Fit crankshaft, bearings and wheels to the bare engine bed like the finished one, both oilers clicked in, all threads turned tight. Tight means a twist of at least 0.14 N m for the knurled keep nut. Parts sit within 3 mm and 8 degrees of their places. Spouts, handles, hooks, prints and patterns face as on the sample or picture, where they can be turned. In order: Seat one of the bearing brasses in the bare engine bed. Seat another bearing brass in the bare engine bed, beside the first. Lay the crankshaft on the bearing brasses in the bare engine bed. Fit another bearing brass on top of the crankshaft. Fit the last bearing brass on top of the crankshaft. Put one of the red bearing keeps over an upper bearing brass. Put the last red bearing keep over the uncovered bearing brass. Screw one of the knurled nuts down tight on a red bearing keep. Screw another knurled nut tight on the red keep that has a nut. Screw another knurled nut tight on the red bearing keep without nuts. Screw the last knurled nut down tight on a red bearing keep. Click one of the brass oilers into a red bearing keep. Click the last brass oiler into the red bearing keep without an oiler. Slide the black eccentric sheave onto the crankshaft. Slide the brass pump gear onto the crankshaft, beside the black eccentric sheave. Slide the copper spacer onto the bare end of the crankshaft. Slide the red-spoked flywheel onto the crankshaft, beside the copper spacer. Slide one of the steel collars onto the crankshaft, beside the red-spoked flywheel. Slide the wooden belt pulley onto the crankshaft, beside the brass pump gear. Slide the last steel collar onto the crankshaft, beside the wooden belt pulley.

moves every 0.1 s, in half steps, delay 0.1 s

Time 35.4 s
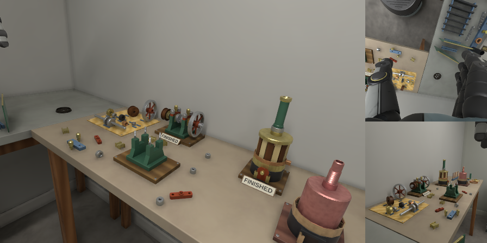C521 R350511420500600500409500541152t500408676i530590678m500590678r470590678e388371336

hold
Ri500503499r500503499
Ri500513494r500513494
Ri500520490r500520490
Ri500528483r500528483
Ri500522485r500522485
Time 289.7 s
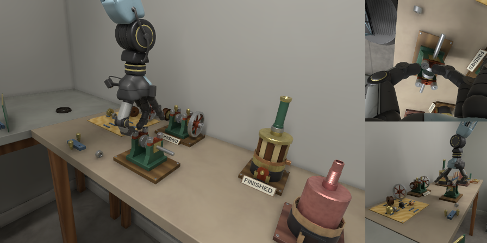C521 R469569399500600500528500596023t500476657i530624657m500522660r470625657e425404351

R498500501500394500500e530498479
R499500498501396502500
R499500498500398500500
R499500498500398500500
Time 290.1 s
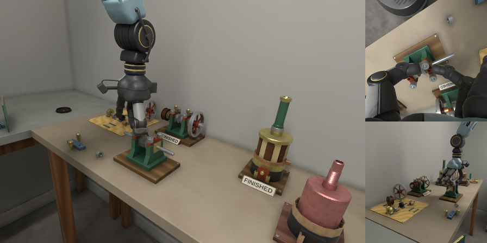C521 R469569399500600500451500587023t500476657i530624657m500522660r470625657e432404347

R497500499500398500500
R499500498500400500500
R500500496500400500500
R498500496500396500500
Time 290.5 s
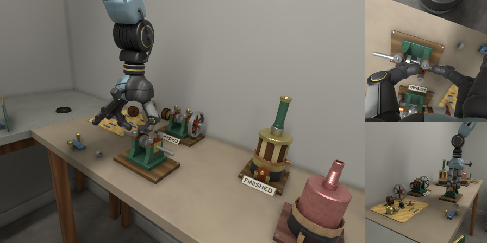C521 R469569399501600500404501528023t500476657i530624657m500522660r470625657e439404341

R499500498500394496500
R501502497502392492500
R499502498504392491500t500503500m500497500e515498474
R501502497505396493500t500505500m500495500
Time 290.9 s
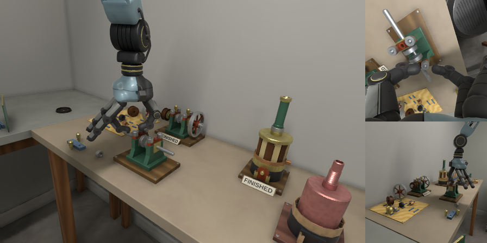C521 R469569398504600502414504450022t500476657i530624657m500522660r470625657e445404336

R501502497506414494500
R501502497504454498500t500504500m500495500
R499502498t500498500m500495500
Rt500498500m500495500
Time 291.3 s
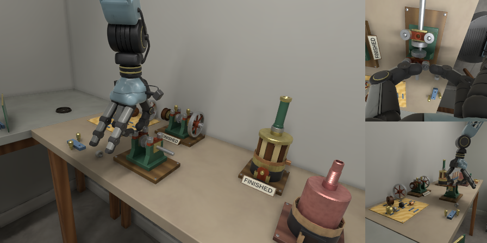C521 R469570398504600508449509414013t500479658i530624657m500516660r470625657e449405330

R499502498500502500500m500495500
R500500500500516500500t500501500m500499500
R499500503497554504500t500503499i500497503m500497498r500497503
R500500504496586505500t500505498i500493506m500494496r500493506
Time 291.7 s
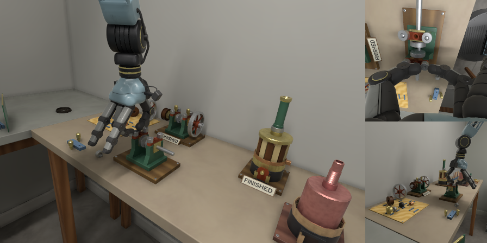C521 R469570398505600507441508420012t500478658i530624657m500514661r470625657e449405330

R500498504495602507500i500493506r500493506
R500498504494608510500t500505498i500492506m500493496r500492506
R502498504498610508500i500492506r500492506
R502498504500608504500i500492506r500492506
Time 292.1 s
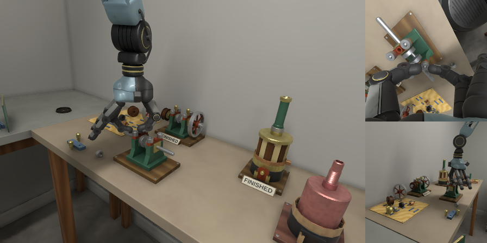C521 R469570398501600500401501484012t500479658i530616664m500514660r470616664e444405337

R501500502501606502500i500492505m500492496r500492505
R502500504500606500500i500492505r500492505
R502500504500606500500i500493504r500493504
R504500503500606500500i500492504r500493504
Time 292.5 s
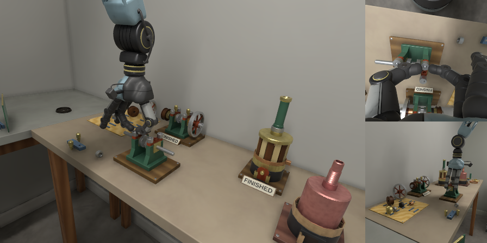C521 R469570399500600500420500560012t500479658i530606671m500515660r470606671e438404342

R503500501500606500500e462500530
R503500501500606500500i500494503r500495503
R503500501500606500500i500494503r500496502
R504500500500606500500
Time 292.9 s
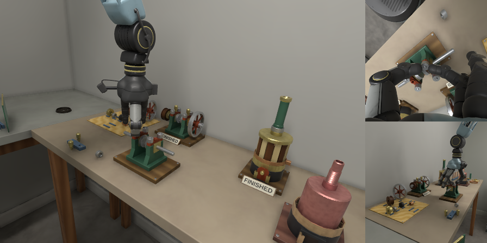C521 R469570399500600500487500599012t500479658i530599675m500514661r470600675e430404348

R504500498502606499500
R502500499504606498500
R499500498504602495500r500499500
R499500498507594492500
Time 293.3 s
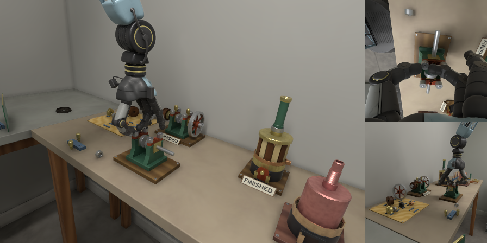C521 R470570399501600501562498578011t500479658i530595676m500514660r470597676e423404353

R499502498508588489500r500498500
R499502498505588493500e440508532
R499502498501590497500
R500500500500592500500
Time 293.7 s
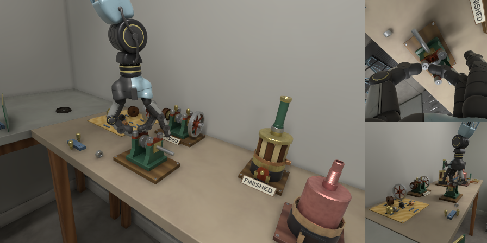C521 R470570398508600502597491522012t500479658i530595676m500514661r470595676e412405358

R499500498498598501500
R501500497499602503500
R502500499504606507500
R501500497507608510500
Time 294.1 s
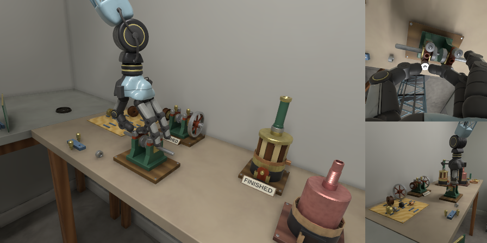C521 R470570398506600497586493450011t500479658i530595676m500514661r470595676e402410367

R501500497508608507500
R499500498506608503500
R497502499508608502500
R497502499512608501500
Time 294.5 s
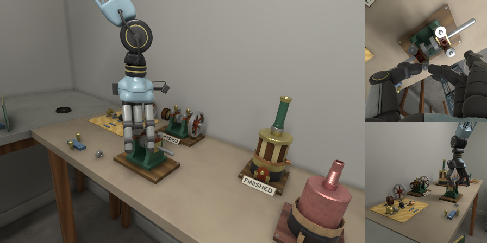C521 R470570398500600500532500405011t500479658i530595676m500514660r470595676e398413373

R497502499511604499500e461512516
R496502500508600498500
R496502502504592498500
R496500502502586499500
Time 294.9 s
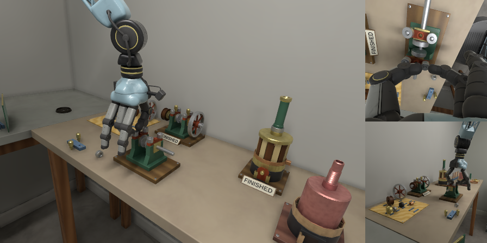C521 R469570398503600507456508411012t500479658i530595676m500514660r470595676e390416376

R499500503500576500500
R499500503499544498500
hold
R500502500500500500500
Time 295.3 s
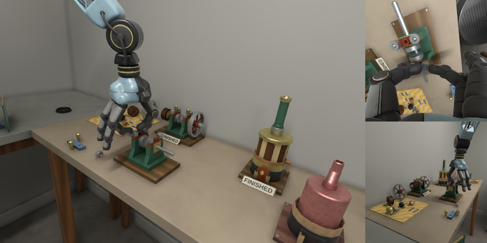C521 R469570398507600505417509444012t500479658i530595676m500514660r470595676e380422381

hold
Rt500503498m500495498
R500502500500500500500t500501499m500498499
Rt500499500m500501500
hold
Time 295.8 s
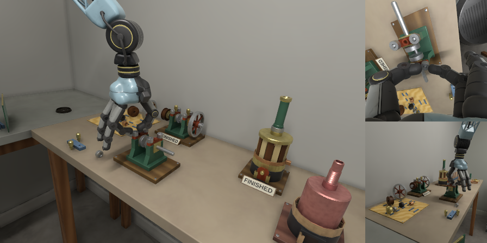C521 R469570398507600505417509445012t500479658i530595676m500514660r470595676e380422381

Rt500499500m500502500
R502500499t500498500
Rt500498500i500502499m500503500r500502499
Rt500499500i500513493m500504500r500513493
R500498500500492500500t500501500i500519489m500503500r500517491
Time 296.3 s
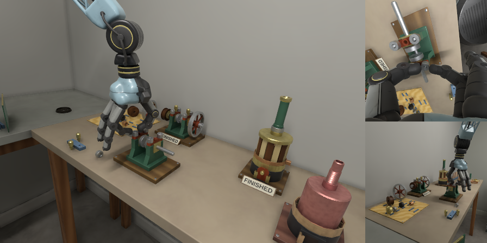C521 R469570398507600505417509445016t500477658i530595676m500516660r470595676e380422382

R500498500500462500500t500498500i500522486m500505500r500521487e520484487
R502496499500430500500i500516489r500517489
R503496496498414501500t500498500i500511491r500511492
R504498498496408502500i500506495r500507495
